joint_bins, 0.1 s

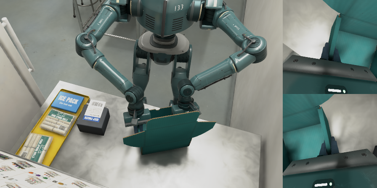R joints 88 19 -106 77 -106 56 46, 599 -48 50, 38 14 -91, 33 -94 0, 9. L joints 97 30 -118 99 -113 65 98, 532 151 48, 38 12 -92, 34 -94 1, 9. Torso joints 445. Base. Camera 1072 44 1005, -59 -10 -80, -15 99 -1

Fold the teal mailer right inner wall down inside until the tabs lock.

128 129 129 128 129 127 126 10 128 128 128 128 128 128 128 15 128 128 128 128
